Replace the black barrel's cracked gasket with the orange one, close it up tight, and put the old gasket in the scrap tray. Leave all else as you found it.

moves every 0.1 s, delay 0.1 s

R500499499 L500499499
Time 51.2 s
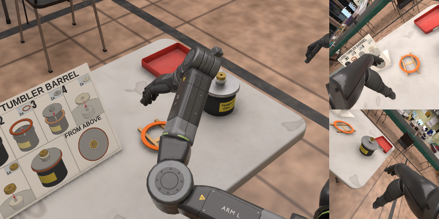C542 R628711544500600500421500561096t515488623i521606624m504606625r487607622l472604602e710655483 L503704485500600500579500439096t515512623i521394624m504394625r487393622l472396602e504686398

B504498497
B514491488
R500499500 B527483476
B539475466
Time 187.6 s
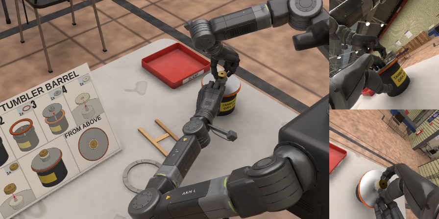C542 R549730558500600500575500566029t515524624i524568625m505567625r490542556l478541551e605661546 L546745541525560576479580443060t515491625i521416625m503415625r488415622l473413609e493738422

R500500501499440500500t500498500i500502500m500503500
R500501500499439500500t499498500i500503500m500503500e544488514
R500500500500439501500t499497500
R501500500500440501500t500498500i500502500m500502500r500499502l500499501e554501517
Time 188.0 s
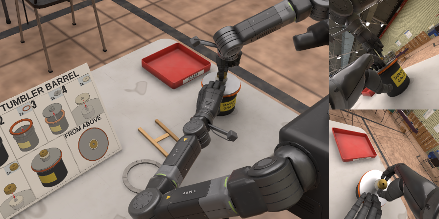C542 R549730558501600500502500600035t514521624i524571625m505571625r490542556l478541551e621657552 L546745541525560576479580443060t515491625i520416625m503415625r488415622l473413609e493738422

R501500501499440501500i500502500m501502500r500499504l500499503 Li501509500
R500501501499440500500l501497504e554514515
R500500501499443501500r500499506l501499505
R500500501500450501500
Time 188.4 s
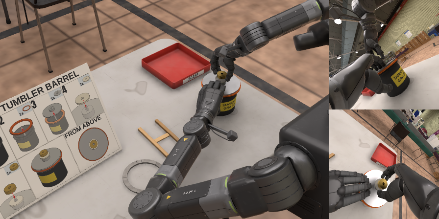C542 R549730557501600500428501569037t515520624i524573625m506573625r490541561l479539555e641661558 L546745541525560576479580443060t515491625i521416625m503415625r488415622l473413609e493738421

R500501501499455501500t500501500i500501500r500500504l500500504e528516506 Lm502528494
R499500501499458501500t500505500i500496500m500495500r500500503l500500503
R499500502499460501500
R499500502499461501500t500505500e506533509 Li500509501
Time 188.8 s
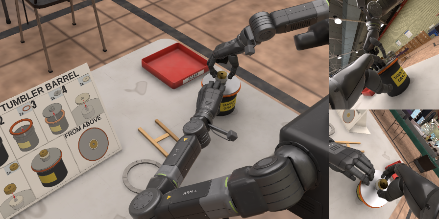C542 R549730557501600500401500516031t515524624i524570625m506570625r490540566l479539559e650668560 L545745541525560576479580443060t515491625i521416625m504415625r488415622l473413609e493738421

R500500502499478501500i500497501m500501500e503532508
R500501502499507500500t501505499i499500500m500498499
R500499501500531500500t501510498i499498500m500495499r500500497l500500498
R500500500500542500500t501512497i499496498m500494498l501500497e493487497 Lm500528493e499496504
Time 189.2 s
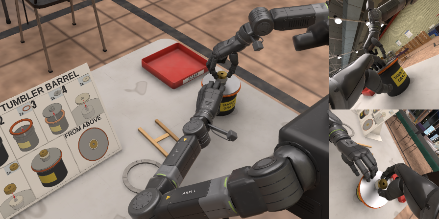C542 R549730558500600499401500516029t514526624i523570625m506569625r490540565l479539559e651674561 L545745541525560576479580443060t515491625i522415626m505415625r488415622l473413609e493738421

R500500500500546500500t501509498m500495499 Li499510499
R499500501500550500500t502509498i500495499m500494498r500500497l501501497
R499500501500554499500t502510497i500494499
R499500501500558499500t502511497m499493498r500500497l500500498e452483492
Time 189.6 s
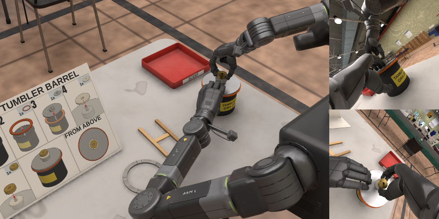C542 R549730557500600499433501574027t514527624i524569625m507569625r491540561l479540555e642669560 L546745541525560576479580443060t515491625i521416625m504415625r488415622l473413609e493738421

R499500501501560499500t502513497i499492499m499492498r500500497l500500498
R499500501501561499500l500500498e443489485
R500500502500560499500i499493498r499501497l500501498
R500500502500561499500e449497482
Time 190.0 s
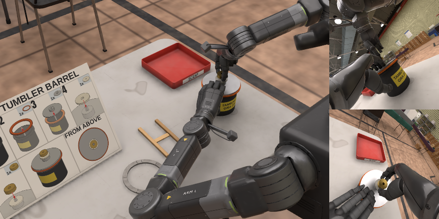C542 R549730558499600499508501600027t514526624i524568625m506567625r490540558l479540553e621665556 L546745541525560576479580443060t515491625i521416625m504415625r488415622l473413609e493738421

R501501501500562498500e450488474 Le498497503
R500500501500561498500t502513497i499496499m500495498r500501499l500501499e455491474
R500500501500561499500e463502480
R501500502500550500500t501510498i499496499m500496499e473507487 Li501509500
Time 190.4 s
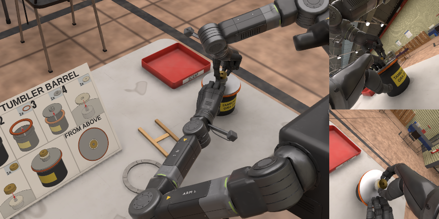C542 R549730558500600500580500560027t515526624i524568625m506567625r490541557l478542552e604663547 L546745541525560576479580443060t515491625i521416625m504415625r488415622l473413609e493738422

R501500502500509500500t500503500i500499500m500499500
R501500501500468500500t500499500i501500500m500501500r500499501l500499501
R501500501500444500500t500498500i500501500e528483509 Lm501528493
R501500501500439500500t500498500i500502500m500502500
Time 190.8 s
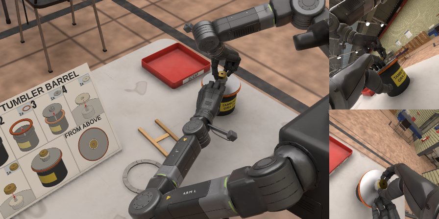C542 R549730558500600500566500575030t515524625i524569625m506569625r490541557l478541552e607661547 L545745541525560576479580443060t515491625i521416625m504415625r488415622l473413609e493738421

R500499501500439500500t500498500i500503500m500502500
R501500501500440500500t500497500m500503500e547494516
R501500501500440501500m500503500r500500501l501500501
R501500501499440501500i500501500r500500502l500500502e555505516 Li499510500
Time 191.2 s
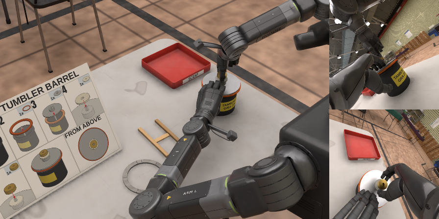C542 R549730558501600500488500599036t515521625i524571625m506572625r490540558l478541553e625658553 L545745541525560576479580443060t515491625i522416625m504415625r488415622l473413609e493738421

R500500501499440501500i500501500r500501504l501498503
R500499501500442501500i500501500r500500504l501497503
R501500502500447501500i500501500l501498503e543517509 Li500509499
R500500502500453501500r500500502l500500502
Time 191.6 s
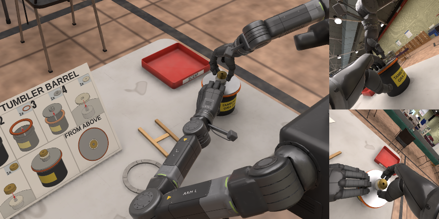C542 R549730558501600500420500560038t515520625i524573625m506573625r490540562l479538556e644663558 L545745541525560576479580443060t515491625i521416625m504415625r488415622l473413609e493738421

R499500502499457501500t500506500i500496500m500496500r500500504l500501503 L500519501
R499500502499458501500m500495500
R500500502499459501500t500506500i500496500m500495500e508530508
R500500502499466501500t500502499i499500500m500499499e502532508
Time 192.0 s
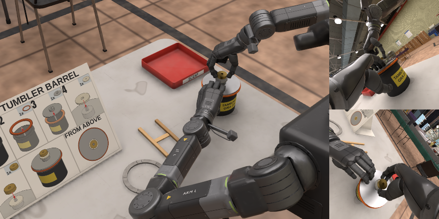C542 R549730558500600500400500507030t515524625i524569625m506569625r490540566l479539559e650671561 L545745541525560576479580443060t515491625i521416625m504415625r488415622l473413609e493738421

R499501502499480500500t500508498i499498500m500498499r500500498l500500499
R499500501500493500500t501513497i499495499m500496498r500500497l500500497
Rt501513497i500493499m500494499l501500497 Li499509500m501528493
Rt501514496i500493498m500494498r500500497
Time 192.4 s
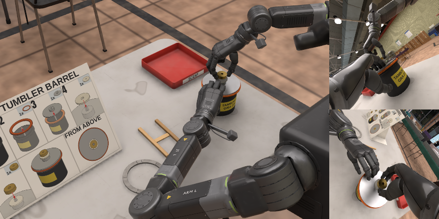C542 R549730558500600500401500489027t515526624i524569625m506567625r490540563l479539557e650677562 L545745541525561576479580443060t515491625i521416625m504416625r488415622l473413609e493738421

R500500500500501500500i499492498r500500497l501501498
R500500500500513500500l500500498
R500500500500528500500t500514497r500500497l500500498 Li500508500
R500500500500538500500t501514497i499493499l500500498
R500500500500543500500r500500497l500501498e491485497
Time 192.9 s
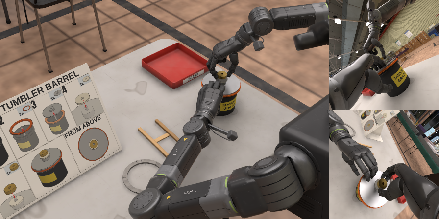C542 R549730558500600500401500513027t514526624i524568625m506567625r491540560l479539554e651672561 L545745541525560576479580443060t515491625i521416625m504415625r488415622l473413609e493738421

R499501501499546499500
R499501501499548500500
R499501501500553499500t503513497r499501499l500501499 Li500508501
R499501501500559499500e451483491
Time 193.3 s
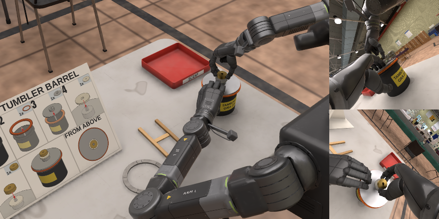C542 R549730558500600499428500569027t514526624i524568625m506567624r491540558l479540552e641667560 L545745541525561576479580443060t515491625i521416625m504415625r488415622l473413609e493738421

R499501501500561499500t503512497i499494498l500501499
R500501501500562499500m500495499r500501499l500501499e443489484 Lm501528493
R500501501500561499500i500495499m500496499
R500501501500561499500t503514497m500495499r500501499e449501482 Li499509499
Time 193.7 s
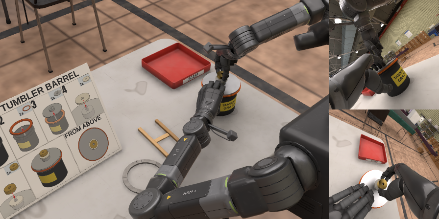C542 R549730558499600500502500600027t514525624i523568625m506567624r490541557l478542551e620663554 L545745541525561576479580443060t515491625i521415626m504415625r488415622l473413609e493738421

R500501501499561499500r500502499e453495477
R500501501499561499500t504514497e458498478
R500501501499561499500t504513497m500496499e464506482
R500501502499543499500t502508498i499497499m500497499e475504487
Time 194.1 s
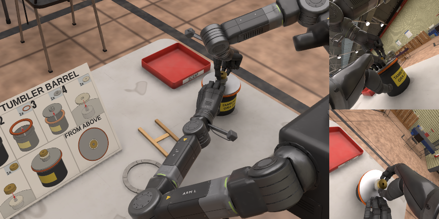C542 R549730558499600500575500566027t514526624i524568625m506567625r490543556l478542551e604663547 L545745541525561576479580443060t515491625i521415625m504415625r488415622l473413609e493738422

R500501502499501499500t500501500i500499500m500499500r500499500 Li500509500
R501500501499462500500t500499500i500501500m500501500e517482502 L501520501
R501501501499444500500t500498500i500502500m500501500 Lm500528493
R501501500499440500500t500498500i500503500m500502500
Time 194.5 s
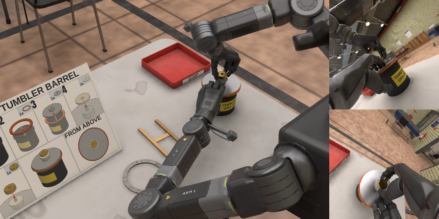C542 R549730558500600500570500572030t514524624i524568625m506568625r490542556l478542551e607659547 L545745541525560576479580443061t515491625i521415625m504415625r488415622l473413609e493738422

R501500500499439500500t500498500i500503500m500503500e544489515
R501499500499440501500t500497500i500503500m500504500
R500500500500440501500r500499504l500499503e552500517
R500501500500440501500t501499500i500502500r500499503
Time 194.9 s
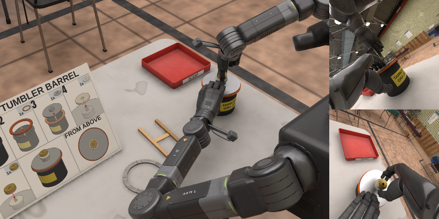C542 R549730558500600500494500600036t514521624i524572625m506572625r490542556l478542551e626656553 L546745541525560576479580443061t515491625i521415625m503415625r488415622l473413609e493738421

R500500501500440500500m500501500r500499507l501498506e553513515
R501501501499442500500r500499505l500499503
R500500502499448501500r500500504l500500503e541517509 Li500510499m502528492
R500500502499454501500r500500502l500500502
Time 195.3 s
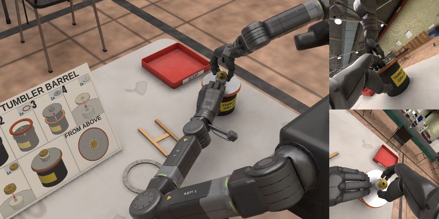C542 R549730557501600500423501564038t515520624i524573625m506573625r490541563l478540556e644662558 L546745541525560576479580443061t515491625i521415625m503415625r488415622l473413609e493738421

R500500502499458501500t500505500i500495500m500495500r500500503l501499503
R499500502499460501500 Lm501528493
R499501502499461501500t500505500i500495500m500495500e507530508 Li500509500
R500501501499475501500t500502500i499500500m500500499e503531508
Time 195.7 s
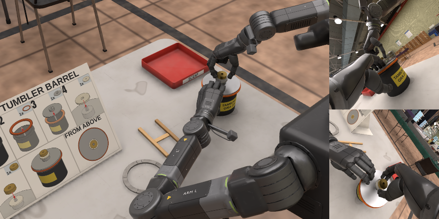C542 R549730557500600500401500511030t515524624i524569625m506570625r490541566l479539559e650671561 L545745541525560576479580443060t515491625i521416625m504415625r488415622l473413609e493738421

R501501501500504500500t500507498i499498499m500499499r500500498l500500499
R500501501500529499500t501512497i499496499m500496499r500500497l500500497
R499499500500541500500t501512497i499494499m500494499l501500497e494488498
R499500501500544500500t501512497i499492498m500492498r500500497
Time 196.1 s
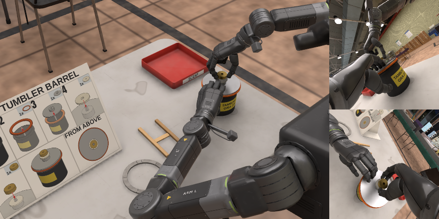C542 R549731557501600500402501522028t515526624i524569625m506570625r490541564l479539558e650671561 L545745541525560576479580443060t515491625i521416625m504415625r488415622l473413609e493738421

R499500501500547500500t501512497r500500497l501501497 Li500510500
R499499501500552500500 L500519501
R500500502500557500500t501511498i499494499m500494498r500500497l500500498e455485493 Lm501528494
R500500502500560500500t501508498i499496499m500495498r500500497l500500498
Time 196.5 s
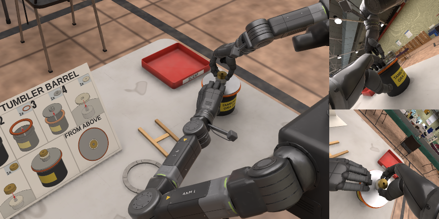C542 R549731557500600500437500578027t515526624i524568625m506569625r491540561l479540554e638667559 L545745541525560576479580443060t515491625i521416625m504415625r488415622l473413609e493738422

R500500502500560499500t501509498l500500498e445489486
R501500502500561499500r499501497l500501498
R501500501500561499500m500496499e449498483
R501500501500560499500e453492478 Le499496502
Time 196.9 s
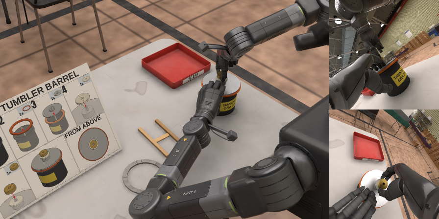C542 R549731558500600500515501599028t515525624i523568625m506568625r490541557l479540552e617665554 L545745541525560576479580443061t515491625i521415625m504415625r488415622l473413609e493738422

R501500501500560499500t501512497i500495499m499495498r500501499l500501499e457489474
R501499501500560499500t501514497i500494499m499494498e462499479 L501520501
R501499501500555500500t501511497i500495499m500495498
R501500501500518500500t500504500i499498500m500498500
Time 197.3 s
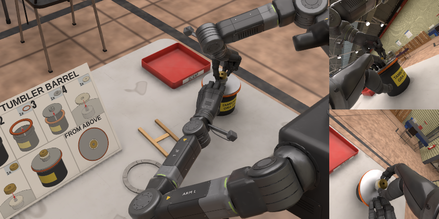C542 R549730558500600500583500555027t515526624i524568625m506568625r490542556l478541551e602664546 L545745541525560576479580443061t515491625i521415625m505415625r488415622l473413609e493738421

R501500501500474500500t500499500i499501500m501500500r500499500l500499501e511491503 Li499511500
R502499501500446500500t500498500i499501500m500501500 Lm500528494
R501500501500439500500t500498500i500502500m500502500e535482511
R501500501500440500500t500498500i500503500m500503500
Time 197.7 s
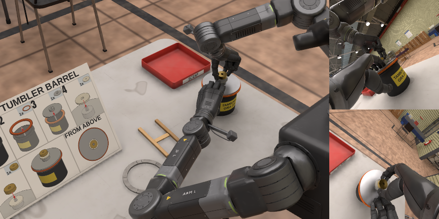C542 R549730558500600500560500580031t515523624i523569625m507569625r490541557l478541552e610660549 L546745541525560576479580443061t515491625i521415625m504415625r488415622l473413609e494738421

R500500501500440500500t500498500m500503500
R500500501499440501500i500501500e552499517
R500500502499439501500t500498500i500501500r500500503l500500502
R501500502499440501500t500499500m500501500r500499504l501499503e555511515
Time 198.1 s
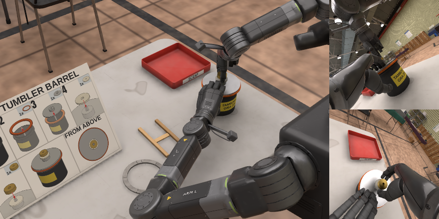C542 R549731558501600500482500598036t515521624i523572625m506572625r490541557l478540552e629659555 L546745541525560576479580444061t515491625i521415625m504415625r488415622l473413609e493739421

R501499501500441501500i500501500r500499507 Li500512500m501528493
R500500501500446501500i500501500l501499505
R500500502500451501500r500500504e534518507
R499500503499456501500t500504500i500497500m500497500r500501503l500500504
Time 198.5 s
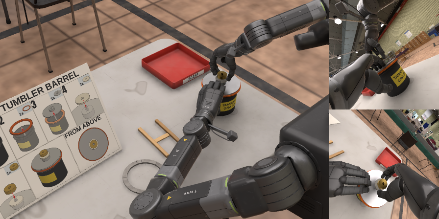C542 R549730558501600500418501557037t515521624i523573625m507573625r490540564l479539557e646665559 L546745541525560576479580443061t515491625i520415626m503415625r488415622l473413609e493738421

R499500502499458501500t500505500i500495500m500495500 Li501512499
R499500502499460501500t500505500r500500501
R500500502499463501500t500501500i500499500m499500500e504533508
R500500502499477501500t500505498i500498499m500499499r500500499l500500499
